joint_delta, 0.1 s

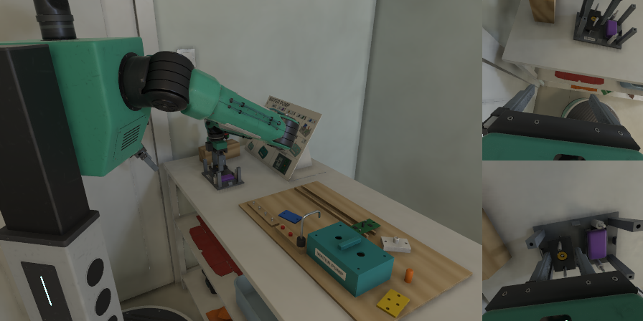R joints 51 40 -70 97 -119 87 -77, 560 -212 47, -1 0 -100, -78 -63 1, 49. L joints 14 23 -43 125 27 -85 3, 450 35 96, 33 -41 -85, -78 -62 0, 110. Torso joints 704. Base. Camera -644 -571 610, 90 19 -40, 20 -98 -3

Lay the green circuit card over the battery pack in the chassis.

R506502503506506508502509 B500500500
